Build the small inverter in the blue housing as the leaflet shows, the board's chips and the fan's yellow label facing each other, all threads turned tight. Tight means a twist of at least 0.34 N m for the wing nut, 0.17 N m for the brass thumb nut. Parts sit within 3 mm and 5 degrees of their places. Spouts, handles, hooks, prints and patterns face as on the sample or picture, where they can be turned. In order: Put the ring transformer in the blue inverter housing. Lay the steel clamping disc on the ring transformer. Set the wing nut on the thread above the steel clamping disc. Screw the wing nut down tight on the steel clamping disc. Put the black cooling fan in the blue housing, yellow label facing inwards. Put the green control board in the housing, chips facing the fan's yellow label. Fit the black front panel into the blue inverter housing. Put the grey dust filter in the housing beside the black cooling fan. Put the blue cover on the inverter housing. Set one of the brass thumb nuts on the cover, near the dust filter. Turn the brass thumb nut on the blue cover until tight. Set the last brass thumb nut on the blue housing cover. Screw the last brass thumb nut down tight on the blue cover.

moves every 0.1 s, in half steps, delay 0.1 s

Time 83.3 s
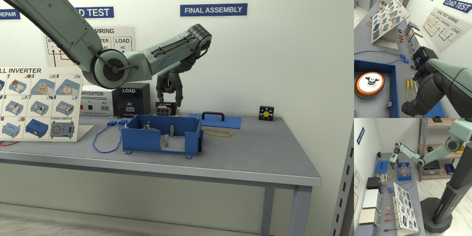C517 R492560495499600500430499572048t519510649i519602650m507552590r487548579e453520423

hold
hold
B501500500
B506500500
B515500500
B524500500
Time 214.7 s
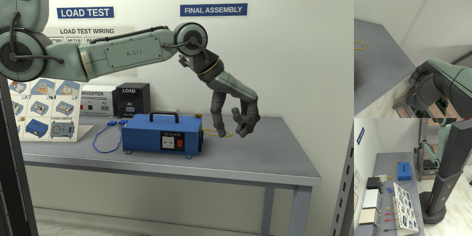C517 R535560410500600499598500520033t519530648i531582650m508582650r487548580e422509387

R497498497 B475501450
B473501445
B471502440
R500500500 B470502439
B470502441
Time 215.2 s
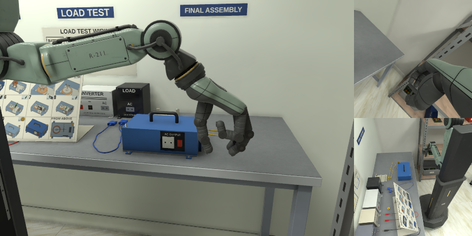C517 R522559382500600499600500499033t519530648i531582650m508582650r487548580e408509385

B471502443
B473501447
B477501454
B481501461
B485501469
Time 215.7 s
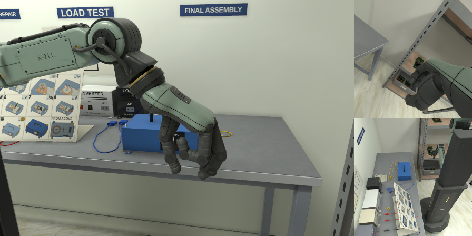C517 R505559359500600499598500479033t519530648i531582650m508582650r487548580e393509385

B490501480
R502500501 B495500491
R503500503 B496500498
B493500500
B486500500
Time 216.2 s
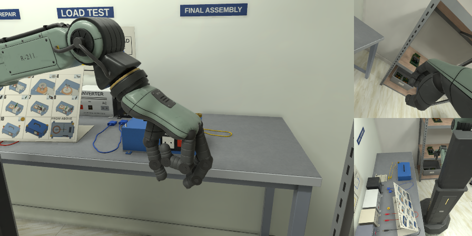C517 R499559355500600499596500474033t519530648i531582650m508582650r487548580e388509386

B479500501
B473500501
R496498501 B467500501
B461500501
B456500501
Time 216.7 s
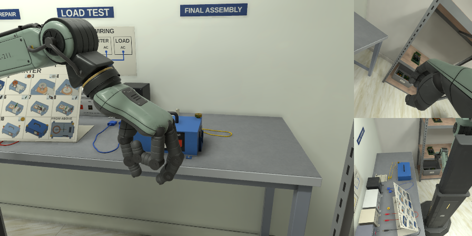C517 R485559359500600499596500474033t519530648i531582650m508582650r487548580e376509389

B452500501
B448500501
B444500501
B441500500
B439500500
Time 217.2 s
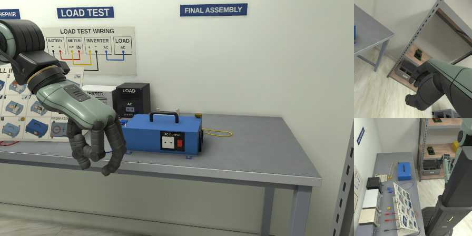C517 R457559367500600499597500474033t519530648i531582650m508582650r487548580e349509397

B438500501
B438500501
B438500500
B438500500
B439500501
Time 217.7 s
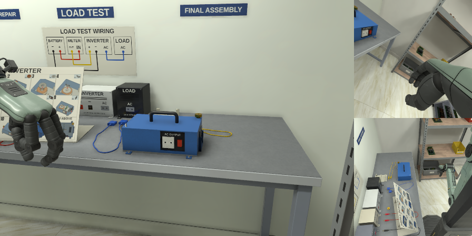C517 R424559376500600499597500474033t519530648i531582650m508582650r487548580e315509406

B442500501
B445500500
B449500500
B452500500
B457500500
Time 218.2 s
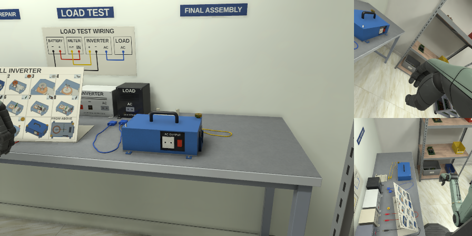C517 R393559384500600499597500474033t519530648i531582650m508582650r487548580e284509414

B462500501
B468500501
B474500500
B481500500
B487500500
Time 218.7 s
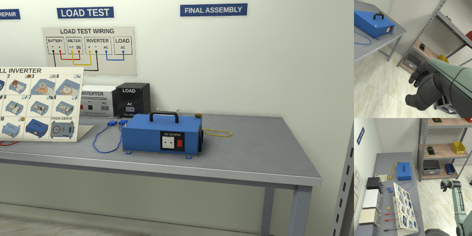C517 R376559389500600499597500474033t519530648i531582650m508582650r487548580e265509419

B493500500
B500500502
B507500509
B514500519
B520501529
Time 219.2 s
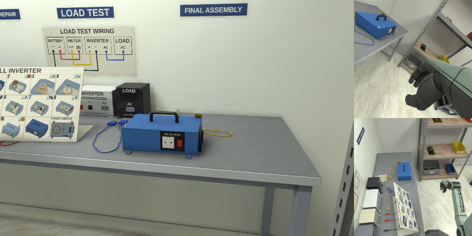C517 R376559392500600499597500476033t519530648i531582650m508582650r487548580e263509420

R504502501 B526501538
B531501544
B535502550
B538502557
R501500503 B540502559
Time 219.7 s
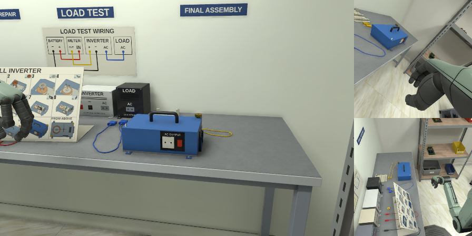C517 R395559410500600499600500494033t519530648i531582650m508582650r487548580e278509418

B542502561
B542503562
B540503561
B538502556
B535502550
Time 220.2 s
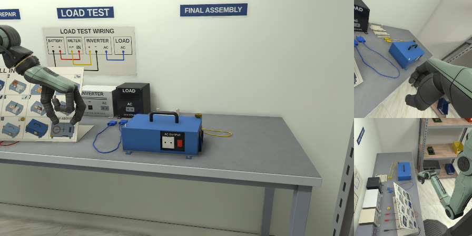C517 R417559440500600499598500517033t519530648i531582650m508582650r487548580e300509420

B531502546
R499500499 B526501539
B521501529
B514501521
B508501512
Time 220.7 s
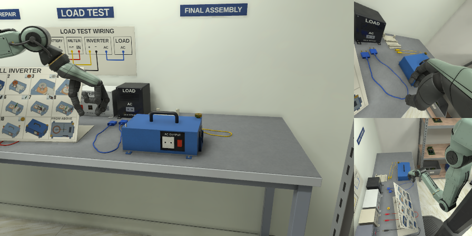C517 R427560461500600499595500532033t519530648i531582650m508582650r487548580e316509424

R498498497
hold
hold
hold
hold
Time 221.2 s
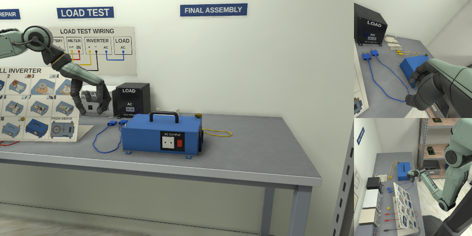C517 R427559462500600499594500533033t519530648i531582650m508582650r487548580e318509425

hold
hold
hold
R500500500500502500500 B500500500
R500500500500506500500
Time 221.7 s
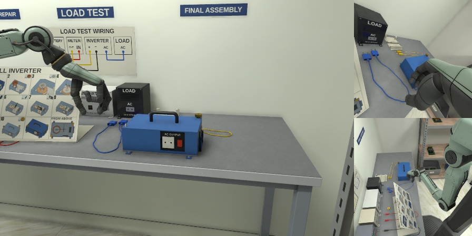C517 R427559463500600499594500533033t519530648i531582650m508582650r487548580e318509425

R501500502500512500500
R501500504500520500500
R503500518500526500500
R510500535500530500500
R519500561500528500500
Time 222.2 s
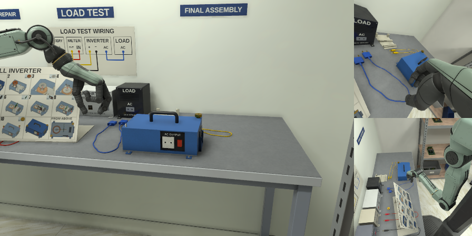C517 R428559466500600500599500516033t519530648i531582650m508582650r487548580e319509424

R526500583500526500500
R530500598500524500500
R529500604500522500500
R530498605500522500500
R530498605501522502500
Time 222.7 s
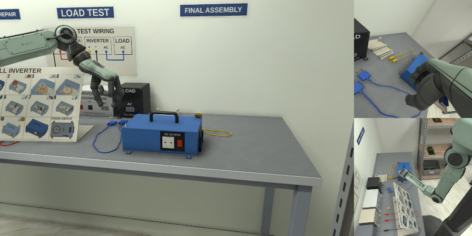C517 R435560490500600499600500491033t519530648i531582650m508582650r487548580e337510432

R529498604503522500500
R531500602502522499500
R528500602500522500500
R519498597500522500500
R497500581502522499500
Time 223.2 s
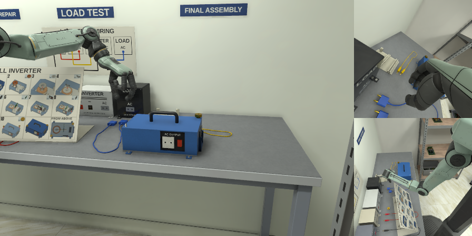C517 R443560519500600499595500469033t519530648i531582650m508582650r487548580e356504456

R469504562503522500500
R436508539501522502500
R412510520500522500500
R399512512500522500500
R393514509501522502500
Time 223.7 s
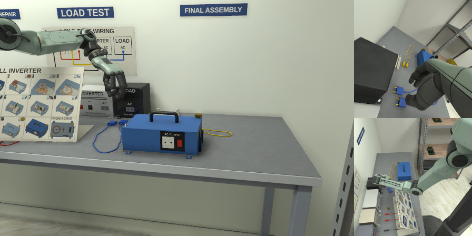C517 R428562532500600499586499449033t519530648i531582650m508582650r487548580e357499470

R392516507501522502500
R392516507498522501500
R392512507500522503500
R392514507500522503500
R396516506500522503500
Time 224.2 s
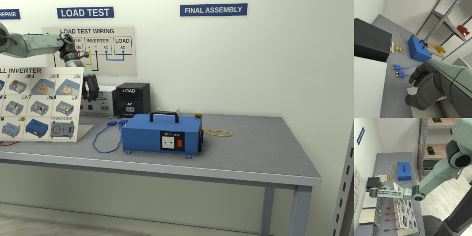C517 R398565535501600500573499432033t519530648i531582650m508582650r487548580e347501471

R404518506500522503500
R424524506500526503500
R448532505500530503500
R472544504500528503500
R490552500500524503500
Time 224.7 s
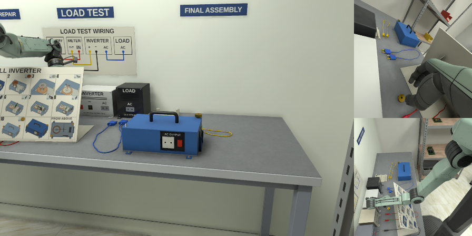C517 R377572536501600500554499416033t519530648i531582650m508582650r487548580e341499476

R499546498502518503500
R500538500501510502500
R500524500
R500510500
R500504500501500502500
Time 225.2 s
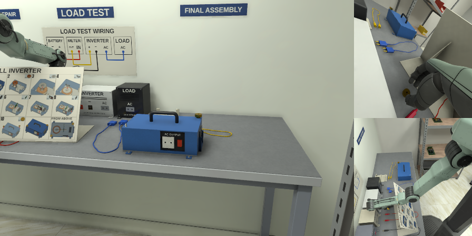C517 R376583536500600499544499410033t519530648i531582650m508582650r487548580e343494484

hold
hold
hold
hold
R502504499
R502510499
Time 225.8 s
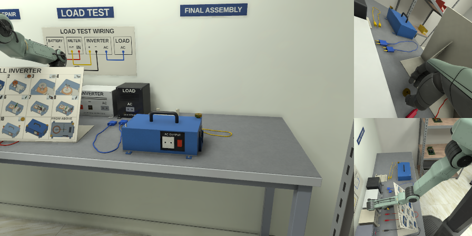C517 R376583536500600500544500410033t519530648i531582650m508582650r487548580e344494484

R502520499
R500528500
R500524500
R500516500
hold
